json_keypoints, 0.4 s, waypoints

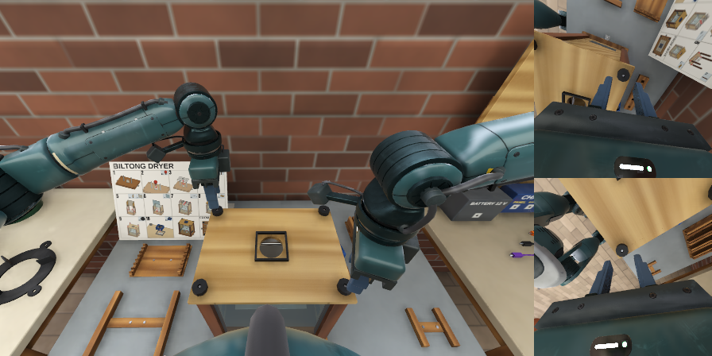R 280 -144 373, -1 -1 -100, 94 -34 0, 38. L 459 121 368, -1 1 -100, 99 12 -1, 38. Base. Head 0 40. Camera 115 0 710, 77 0 -64, 0 -100 0
{"right": {"points": [280.7, -142.9, 493.3, 252.7, -133.8, 373.4, 307.6, -153.7, 373.2]}, "left": {"points": [459.6, 120.0, 488.0, 487.4, 124.3, 367.8, 430.0, 117.5, 368.2]}, "base": [0.0, 0.0, 0.000], "head": [0.001, 0.698]}

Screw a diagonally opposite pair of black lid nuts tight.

{"right": {"points": [278.5, -138.4, 488.4, 250.2, -129.6, 368.5, 305.8, -147.5, 368.3]}, "left": {"points": [459.2, 119.4, 488.2, 487.1, 123.2, 368.0, 429.7, 116.7, 368.3]}, "base": [0.1, 0.0, 0.000], "head": [0.003, 0.698]}
